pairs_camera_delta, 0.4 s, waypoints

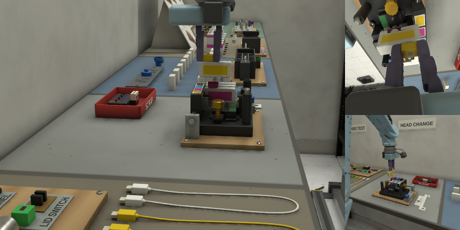R 73 -109 905, 0 96 27, -99 -4 13, 18. Base. Camera 1141, -1 -96 -27

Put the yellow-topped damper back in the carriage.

position x=+8 y=+24 z=+6 rotation rx=+0.0 ry=+0.6 rz=-0.2 grip=-18 | base forward=+0 left=-1 turn_left=+0.0
